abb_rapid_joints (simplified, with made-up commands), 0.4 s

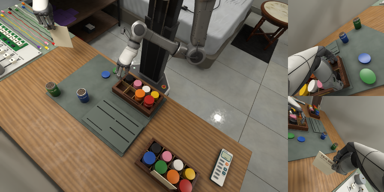R joints 73 87 -111 128 31 -19 54, 523 -307 222, 1 0 -100, 77 64 1, 0, tips 18 46 133, 25 60 134, 7 58 132, -11 43 71. L joints 7 23 -56 125 -17 -95 67, 437 99 100, 1 -1 -100, -99 -14 -1, 73, tips 11 -6 134, 25 -95 136, 7 -96 135, -11 -44 71. Torso joints 860. Base. Camera 858 465 770, -47 -24 -85, -59 80 10
T_ROB_R: MoveAbsJ [73.3,87.3,-110.6,127.6,31.2,-19.1,53.7], v10, fine, tool0;
T_ROB_R: g_MoveTo 0.0;
T_ROB_R: Set_thumb [17.8,45.7,133.3];
T_ROB_R: Set_index [24.5,59.7,134.1];
T_ROB_R: Set_middle [7.3,58.2,132.4];
T_ROB_R: Set_ring [-10.7,42.9,71.4];
T_ROB_L: MoveAbsJ [7.3,22.5,-56.3,125.2,-16.7,-95.2,66.6], v10, fine, tool0;
T_ROB_L: g_MoveTo 73.1;
T_ROB_L: Set_thumb [11.3,-6.1,133.9];
T_ROB_L: Set_index [25.3,-95.1,135.8];
T_ROB_L: Set_middle [6.6,-95.7,135.0];
T_ROB_L: Set_ring [-10.7,-43.6,71.3];
Set_torso [859.6];
Set_base [0.0,0.0,0.0];

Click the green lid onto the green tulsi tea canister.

T_ROB_R: MoveAbsJ [73.3,87.2,-110.6,127.6,31.2,-19.3,53.8], v10, fine, tool0;
T_ROB_R: Set_thumb [22.0,65.9,124.5];
T_ROB_R: Set_index [22.9,49.8,130.0];
T_ROB_R: Set_middle [6.1,49.2,127.6];
T_ROB_R: Set_ring [-10.6,42.9,71.5];
T_ROB_L: MoveAbsJ [7.0,11.0,-63.4,115.8,-26.2,-100.8,74.1], v300, fine, tool0;
T_ROB_L: Set_thumb [11.6,-6.1,133.9];
T_ROB_L: Set_index [25.4,-95.2,135.8];
T_ROB_L: Set_middle [6.5,-96.1,135.0];
T_ROB_L: Set_ring [-10.7,-43.6,71.4];
